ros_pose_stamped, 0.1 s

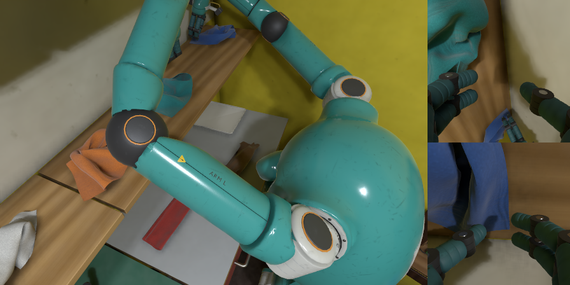R 627 -387 1242, 31 0 -95, -18 98 -5, 26, tips 0 -22 146, 12 21 147, -12 21 147. L 511 -39 1357, 60 -29 -75, 75 -11 65, 44, tips 0 31 146, 12 -30 147, -12 -30 147. Base. Camera 27 455 1659, 40 -58 -71, -86 -50 -7
right_pose: {position: {x: 0.6270, y: -0.3871, z: 1.2421}, orientation: {x: -0.092, y: 0.984, z: -0.013, w: 0.155}}
right_gripper: {position: 0.0258}
right_thumb: {thumb_x: 0.0000, thumb_y: -0.0219, thumb_z: 0.1456}
right_index: {index_x: 0.0115, index_y: 0.0210, index_z: 0.1468}
right_middle: {middle_x: -0.0115, middle_y: 0.0210, middle_z: 0.1466}
left_pose: {position: {x: 0.5109, y: -0.0390, z: 1.3569}, orientation: {x: 0.728, y: 0.586, z: 0.155, w: 0.321}}
left_gripper: {position: 0.0439}
left_thumb: {thumb_x: 0.0000, thumb_y: 0.0311, thumb_z: 0.1457}
left_index: {index_x: 0.0115, index_y: -0.0298, index_z: 0.1469}
left_middle: {middle_x: -0.0115, middle_y: -0.0300, middle_z: 0.1467}
base: {forward: 0.0000, left: 0.0000, turn_left: 0.000}

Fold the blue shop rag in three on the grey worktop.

right_pose: {position: {x: 0.6150, y: -0.3930, z: 1.2401}, orientation: {x: -0.079, y: 0.985, z: -0.015, w: 0.154}}
right_gripper: {position: 0.0255}
right_thumb: {thumb_x: 0.0000, thumb_y: -0.0220, thumb_z: 0.1456}
right_index: {index_x: 0.0115, index_y: 0.0209, index_z: 0.1469}
right_middle: {middle_x: -0.0115, middle_y: 0.0206, middle_z: 0.1468}
left_pose: {position: {x: 0.5118, y: -0.0407, z: 1.3561}, orientation: {x: 0.729, y: 0.586, z: 0.155, w: 0.320}}
left_gripper: {position: 0.0443}
left_thumb: {thumb_x: 0.0000, thumb_y: 0.0308, thumb_z: 0.1452}
left_index: {index_x: 0.0115, index_y: -0.0301, index_z: 0.1470}
left_middle: {middle_x: -0.0115, middle_y: -0.0303, middle_z: 0.1472}
base: {forward: 0.0027, left: -0.0087, turn_left: 0.018}
